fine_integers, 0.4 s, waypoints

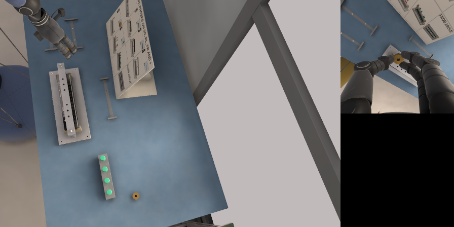R 572 -103 1062, 22 6 -97, 79 -60 14, 14, tips 0 -19 176, 15 18 178, -15 16 178. Base. Camera 876 -683 2002, 13 36 -93, 99 6 16
57190,-10323,106211,27434,13911,3405,1363,0,-1875,17565,1517,1827,17754,-1517,1649,17762,0,0,0

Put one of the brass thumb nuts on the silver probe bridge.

52647,-10998,100719,27441,15290,32,0,0,-212,16870,1517,507,17289,-1517,270,17241,-9,0,-6
